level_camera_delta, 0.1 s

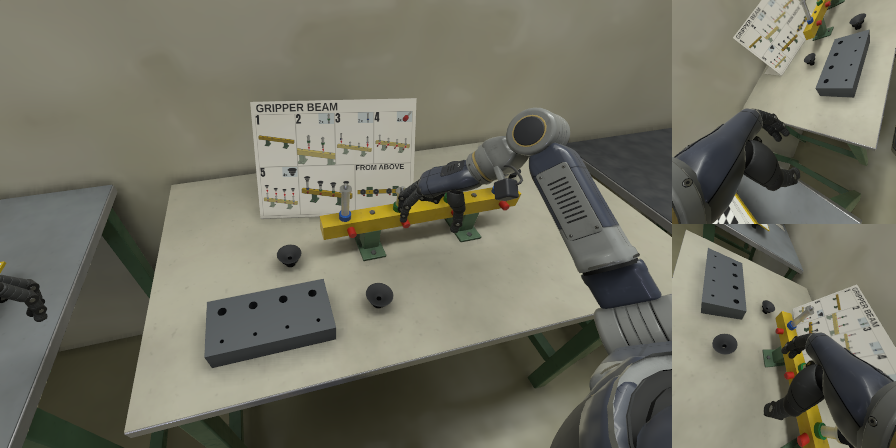R 186 447 457, 0 100 0, -93 0 37, 83, tips 14 -2 124, 23 96 125, 6 96 125, -10 40 66, -22 39 60. L -458 425 212, 0 100 0, -45 0 -89, 52, tips 15 -13 124, 24 -81 125, 6 -80 125, -10 -40 66, -21 -39 60. Base. Head -13 45. Camera 618, 0 71 71, 100 0 0

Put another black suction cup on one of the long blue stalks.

R467529471500486500501t500500500i500500500m501500500r500500500l500500499 L500500500500500500499t500500500i500499500l500500500 B500500500 E500500
